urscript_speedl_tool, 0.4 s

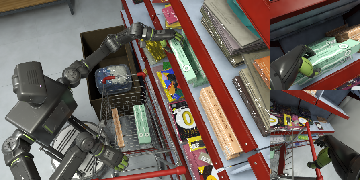R -104 1114 228, 8 99 7, 89 -4 -46, 73, tips 15 3 124, 21 90 125, 4 91 125, -13 91 121, -28 93 108. L 190 951 728, 62 75 -24, -79 60 -16, 40, tips 16 -15 124, 20 -71 125, 4 -69 125, -12 -66 121, -28 -85 110. Camera 2256, -2 89 46, 100 2 0

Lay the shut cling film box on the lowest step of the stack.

speedl(in_tool([-0.001, -0.001, 0.000, 0.00, 0.00, 0.00]), a=5) # right
rq_move(62) # right
set_thumb([0.000, 0.000, 0.000]) # right
set_index([0.000, 0.000, 0.000]) # right
set_middle([0.000, 0.000, 0.000]) # right
set_ring([0.000, 0.000, 0.000]) # right
set_little([0.000, 0.000, 0.000]) # right
speedl(in_tool([-0.035, -0.052, 0.064, 0.00, 0.01, 0.01]), a=5) # left
rq_move(188) # left
set_thumb([0.000, 0.000, 0.000]) # left
set_index([0.000, 0.000, 0.000]) # left
set_middle([0.000, 0.000, 0.000]) # left
set_ring([0.000, 0.000, 0.000]) # left
set_little([0.000, 0.000, 0.000]) # left
